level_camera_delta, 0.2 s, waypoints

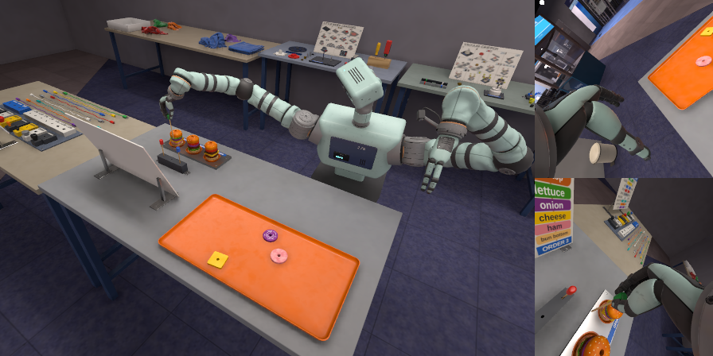R -402 574 1170, -1 100 -1, -84 -1 54, 8, tips 13 29 104, 18 49 105, 4 50 105. L 438 451 615, 0 100 0, 45 0 90, 81, tips 13 10 103, 18 -89 104, 3 -90 105. Base. Camera 782, 2 61 80, 100 -4 0

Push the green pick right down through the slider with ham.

R495494539500500501492t501512496i499491497m501497499 L500500500 B500500500
